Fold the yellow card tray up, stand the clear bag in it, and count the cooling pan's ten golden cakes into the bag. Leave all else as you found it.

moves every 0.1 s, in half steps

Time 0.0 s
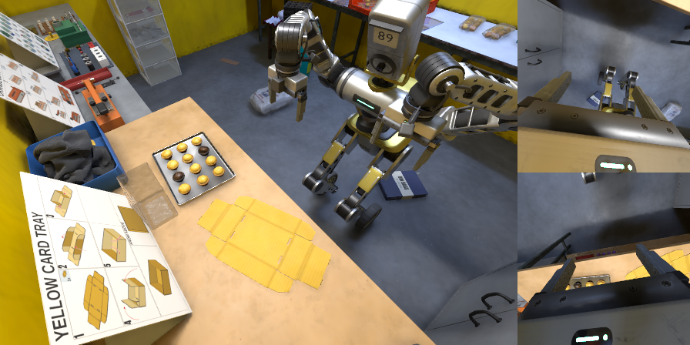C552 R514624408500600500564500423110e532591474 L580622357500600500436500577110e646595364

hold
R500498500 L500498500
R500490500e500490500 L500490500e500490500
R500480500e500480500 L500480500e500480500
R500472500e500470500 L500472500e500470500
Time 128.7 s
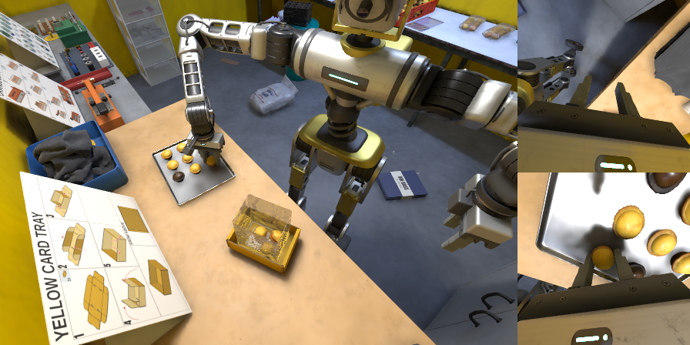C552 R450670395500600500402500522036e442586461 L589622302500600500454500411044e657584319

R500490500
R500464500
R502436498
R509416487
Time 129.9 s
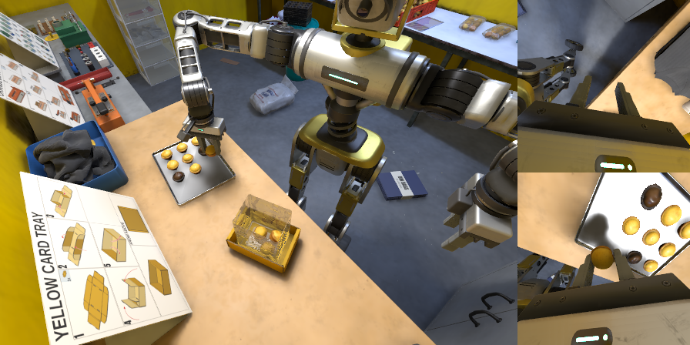C552 R456647385500600500403500525036e440581454 L589622302500600500454500411044e657584319

R552460417500512500500
R552460415500512500500e493462395
R552460413500512500500e501460396
R552460413498510500500e511466399
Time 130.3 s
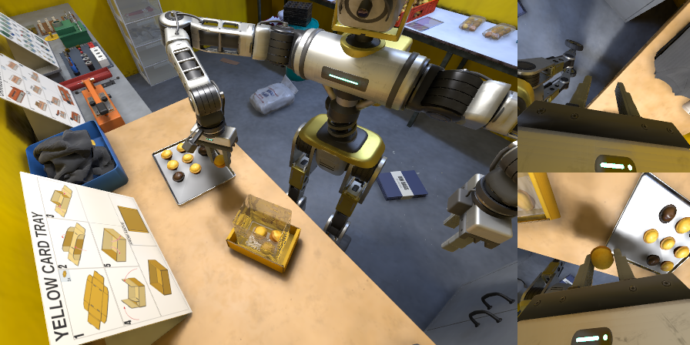C552 R467638366500600501406500533036e438573431 L589622302500600500454500411044e657584319

R552460415498510500500e519470403
R552460415500512500500e526470406
R552460415500512500500
R554466413498510500500
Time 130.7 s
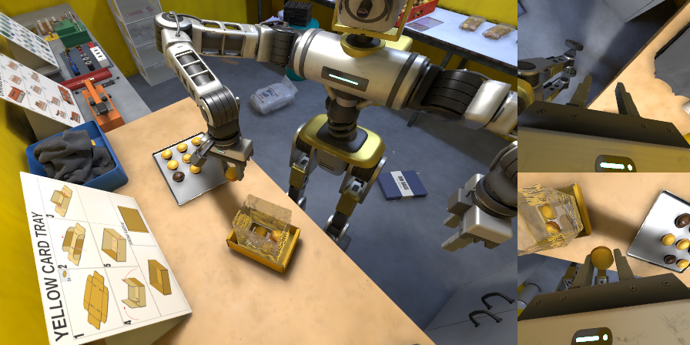C552 R478629347500600501409499541036e443567409 L589622302500600500454500411044e657584319

R554476411498506500500
R554488409
R552504411500502498500
R539536426
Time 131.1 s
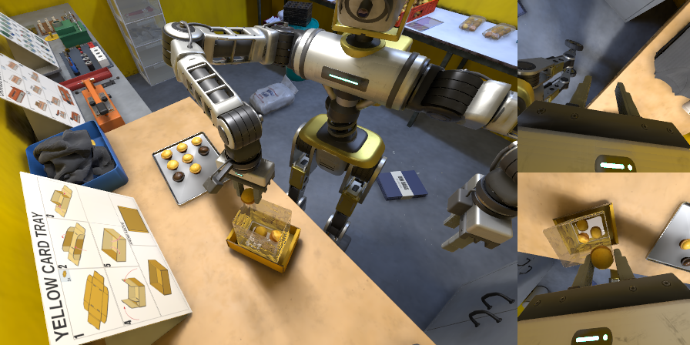C552 R490626327500600501410500545036e455566390 L589622302500600500454500411044e657584319

R522566445
R502586470
R489594489
R484590497
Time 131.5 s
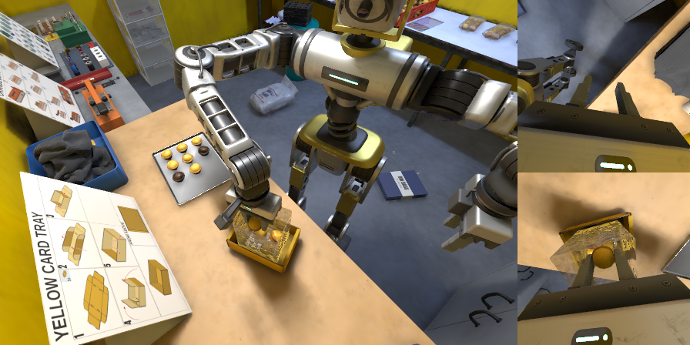C552 R492643319501600501411500545036e459575382 L589622302500600500454500411044e657584319

R486578497
R492546497
hold
R500500502
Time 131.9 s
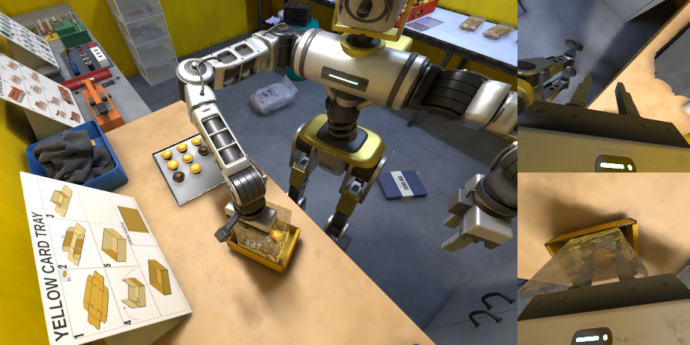C552 R490654319501600501410500545036e458581381 L589622302500600500454500411044e657584319

R500500502
R500500500500500502516
hold
R500500500
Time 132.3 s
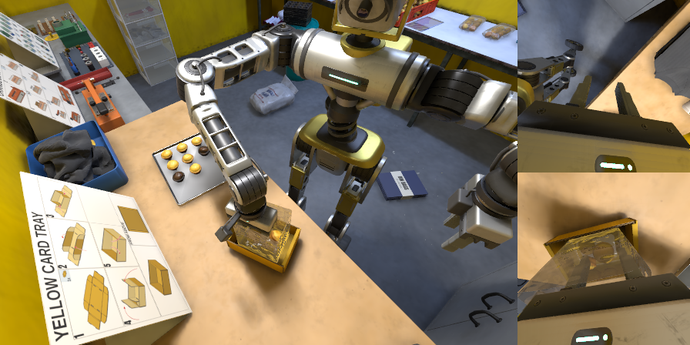C552 R490654319500600500410500545052e458581381 L589622302500600500454500411044e657584319

hold
R500494500
R504466500e500476504
R508434503e500458506
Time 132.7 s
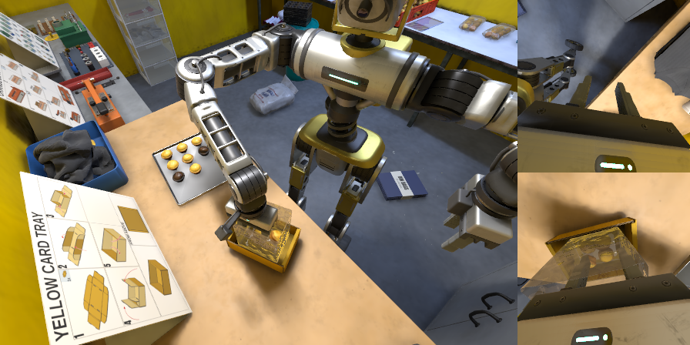C552 R490651319500600500410500545052e459579381 L589622302500600500454501411044e657584319

R512412505
R509406509
R492414524
R469432544
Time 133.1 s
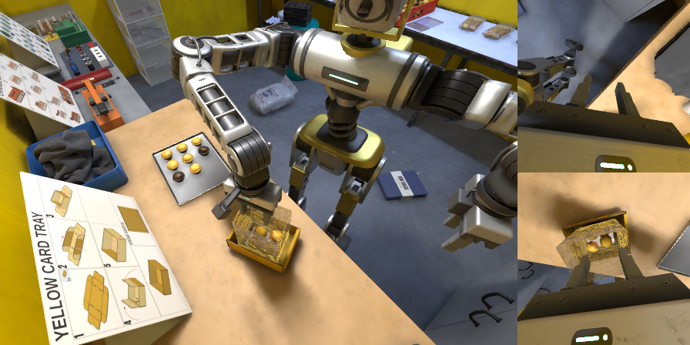C552 R491632322500600500410500545052e457568385 L589622302500600501454501411044e657584319

R448464563
R435496572500498498500
R433518576500494498500
R435530574500492500500
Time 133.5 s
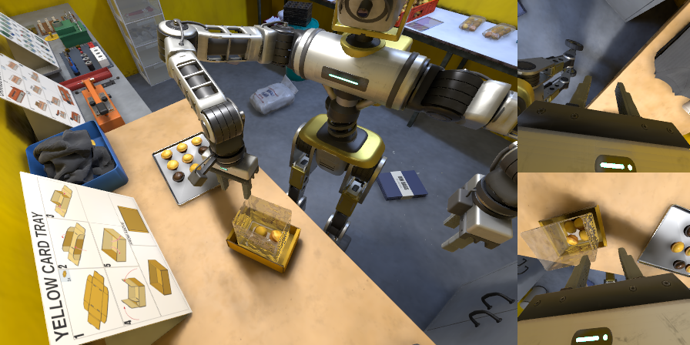C552 R478629337500600500410501543052e446567402 L589622302500600501454501411044e657584319

R437536572502490500500
R437540572502490500500e468518580
R437540572500490500500e474518582
R437538572500490500500
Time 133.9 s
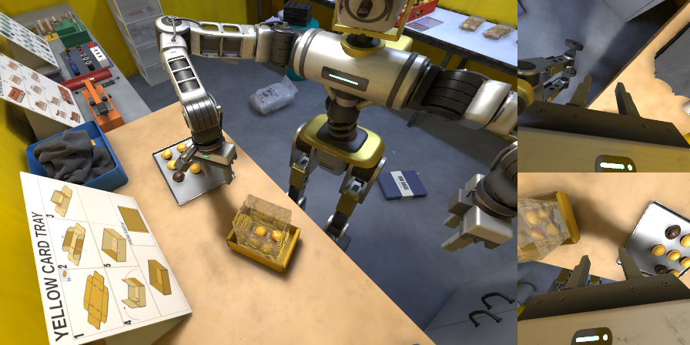C552 R465637353501600500407501536052e439572420 L589622302500600501454501411044e657584319

R437540574502490500500
R437540572502490502500
R439540572500490502500
R439540572500490500500
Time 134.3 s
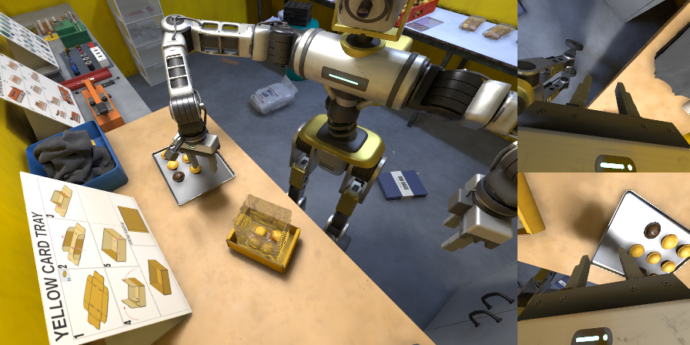C552 R451646369500600500404500528052e437578439 L589622302500600501454501411044e657584319

R437540572500490500500
R439542568500492500500
R452550555502494500500
R467552536
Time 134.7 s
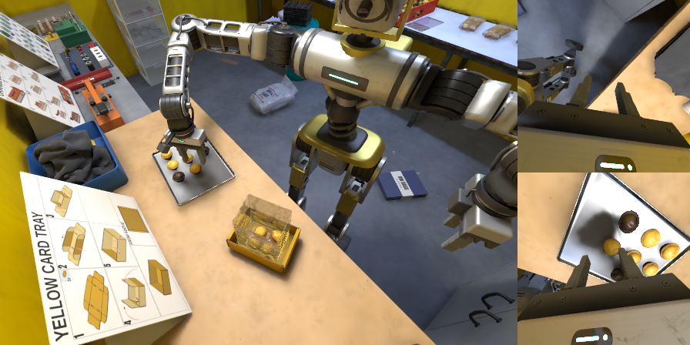C552 R439656384501600500402500522052e440584454 L589622302500600500454500411044e657584319

R483534517
hold
R500500500
hold
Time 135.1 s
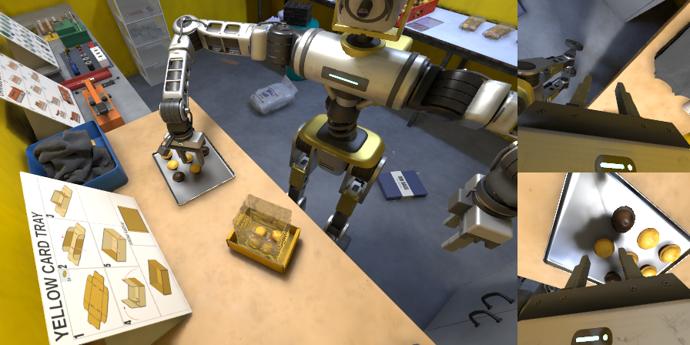C552 R437660386500600500402500522052e440585455 L589622302500600500454500411044e657584319

R500506500
R500538500e497500490
R500566502e493508481
R500548500e497508488
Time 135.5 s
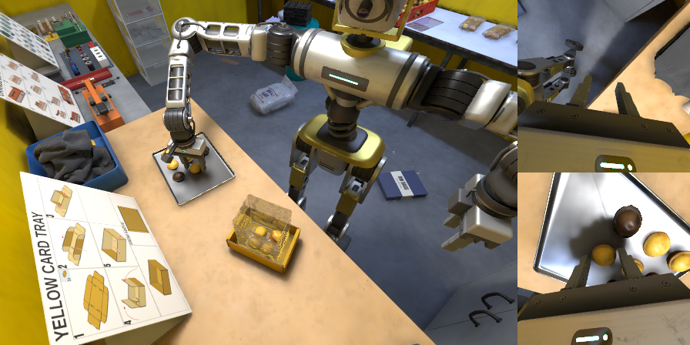C552 R437669387500600501402500522052e439586453 L589622302500600500454501411044e657584319

Re500502498
R500500500
hold
R500500500500500500484
hold
